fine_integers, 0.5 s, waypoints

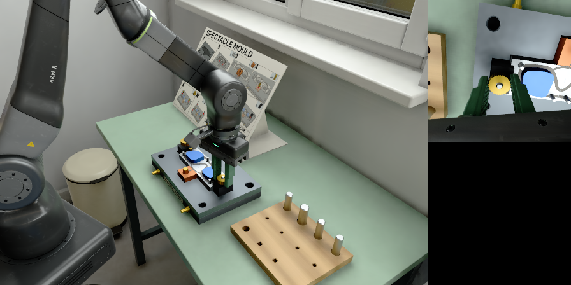R 392 -277 68, 0 0 -100, 19 98 0, 27. Camera -166 -630 611, 69 47 -56, 56 -83 0
39153,-27660,6758,2936,31262,-17,2736

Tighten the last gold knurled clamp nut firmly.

39212,-27727,6794,2965,31267,-5,4236
